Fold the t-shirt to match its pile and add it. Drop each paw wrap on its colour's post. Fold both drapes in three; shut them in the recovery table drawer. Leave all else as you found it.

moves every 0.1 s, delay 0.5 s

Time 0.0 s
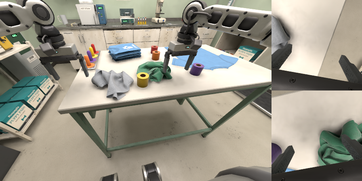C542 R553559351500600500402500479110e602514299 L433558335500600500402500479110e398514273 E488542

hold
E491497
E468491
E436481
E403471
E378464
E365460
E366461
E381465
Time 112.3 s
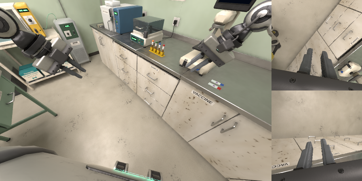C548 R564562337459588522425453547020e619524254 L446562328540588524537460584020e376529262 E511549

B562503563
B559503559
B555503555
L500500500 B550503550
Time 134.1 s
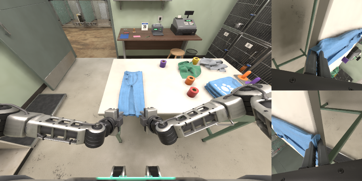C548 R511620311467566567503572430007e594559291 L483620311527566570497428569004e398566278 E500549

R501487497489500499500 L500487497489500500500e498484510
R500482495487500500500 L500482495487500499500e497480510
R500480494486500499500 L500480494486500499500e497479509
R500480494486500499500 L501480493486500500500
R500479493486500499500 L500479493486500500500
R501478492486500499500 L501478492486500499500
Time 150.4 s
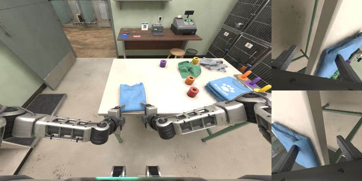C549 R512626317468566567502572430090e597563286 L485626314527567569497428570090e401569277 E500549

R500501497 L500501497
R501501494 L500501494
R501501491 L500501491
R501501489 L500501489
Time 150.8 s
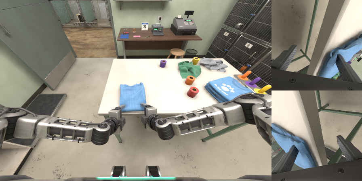C548 R512627317468566568502572431090e597564286 L485628315527566570497428569090e401570277 E500549

R501501488 L500501488
R501501487 L500501488
R501501487 L500501488
R501501488 L500501488e501502499
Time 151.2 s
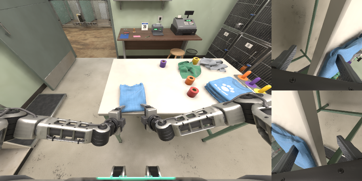C549 R512628316468566568502572431090e597564286 L485628313527566570497428569090e401570277 E500549

R501501491 L500501490
R501501493 L501501493
hold
hold
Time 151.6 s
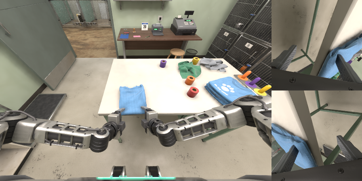C549 R513627311467566568502572431090e597566285 L485628309527566570497428569090e401572275 E500549

hold
R500500500500500500492 L500500500500500500492
R500499501 L500498501
R500498502499500500492 L499498502499500501492
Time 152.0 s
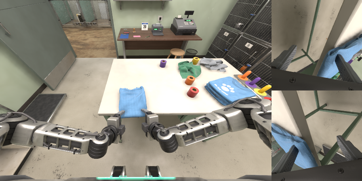C549 R513627307467566568502572431090e597567283 L485628305527566570497428569090e401573274 E500549

R500498503499500500492 L499498503
R501498503499500499492 L500499503499500500492
R501498503499500499492 L500498503
R500498503499500500492 L500498503499500500492
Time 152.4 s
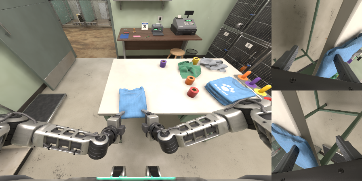C549 R513627307467565568502573431083e597568283 L485627305527566570497428569083e401573274 E500549

R500498503499500500492 L500498503
R500498503499500500492 L500499503499500500492
R500498502500500500492 L499498504
R500498502500500500492 L499498503499500500492
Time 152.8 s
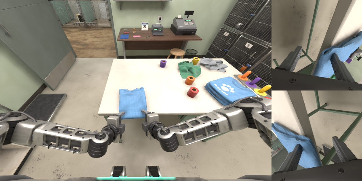C548 R513626308468566568503573431068e598567284 L485626306527566570497428569068e401572275 E500549

R500498502499500500492e499495504 L500498503
R500498503499501500492 L500499503499500500492
R500498503499500500492 L500498504
R500498502499500500492 L499498503499500500492
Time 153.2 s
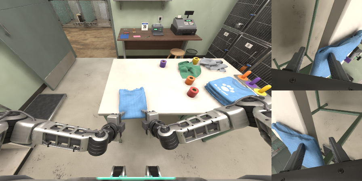C548 R513624309467566568503573431052e598565284 L485625307527566570497428569052e401571275 E500549

R500498502499500500492 L499498504
R500498502499500499492 L499499504499500500492
R500498503499500499492 L499498504
R500498503500500500492 L499498503499500501492
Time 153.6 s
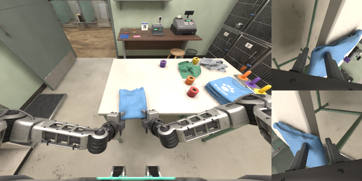C548 R513623310468565568502573431037e598564286 L485623308527566570497428569037e401571276 E500549

R500497503500500500492 L499498504
R500498503499500500492 L500498504500499500493
R500498503499500500493 L500498504
L499500502499500500496
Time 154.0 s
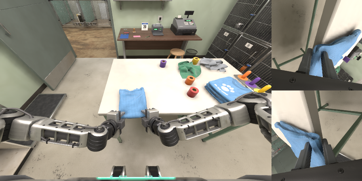C548 R513621311468566568503572431022e598563286 L485622309528566570497428569022e400570276 E500549

R501500501500500500496
hold
hold
L500501501500500500497
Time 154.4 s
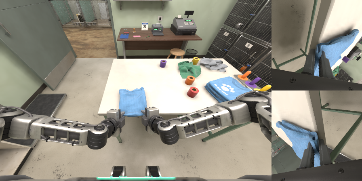C548 R512620312468566568503572431010e598562286 L485620311527566570497428569010e400569277 E500549

R500502500499500500497 L500501501500500500497
L499501500500500501497
R501501501500500500497
L500501501500500500497
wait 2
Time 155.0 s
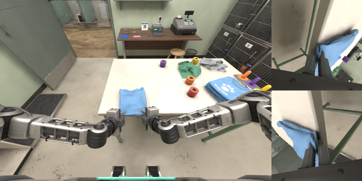C548 R513620312467566568503572431008e598562286 L485620311527566570497428569008e400568277 E500549

L499502500
hold
hold
hold
hold
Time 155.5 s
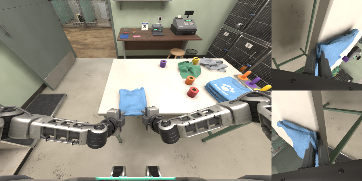C548 R513620313467566568502572431008e599562286 L485620311528566570497428569008e400569277 E500549

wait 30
R500495501496501499500 L499494501496499500500
R500487502493501499500 L499486502493499500500
R500479504490500499500 L499479505490500500497e497479513
R500473505488500499500 L500474506488500500500
R500471506487500500500 L500472507487500500500
R500473507487500500500e503468508 L499473507487500500500
R500474509488500499497e501468508 L500474509488500499500
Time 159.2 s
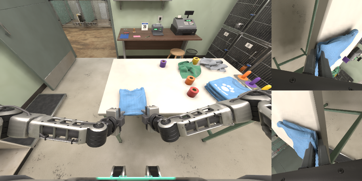C549 R513618313468568566502570428008e599561287 L485618311527568568497430572007e400568277 E500549

R500474512489500499500e500471506 L500475511489500499500
R499476514489500500500e501474504 L499476514489500500500
R499477516489500500500 L499477516489500500500
R499477517489500499500 L499477518489500500500
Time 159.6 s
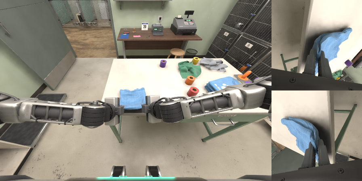C549 R513607315468579553503556417008e600550290 L485607314527579555497444583007e398558283 E500549

R499476518489500499500 L499477518489500499500
R499476518490500500500 L499477518489500499500
R500476518490500500500 L499476518490500500500
R500476518490500500500 L500476518491500500500
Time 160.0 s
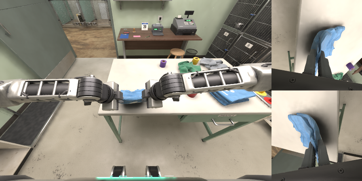C549 R512596321469587539503542409008e601537293 L485596319528587541497458591007e398548287 E500549

R499475519491500500500 L499476519491500500500
R499475519492500499500 L499476519491500499500
R499475518492500499500 L499475519492500499500
R499475514492500500500 L499475515492500500500
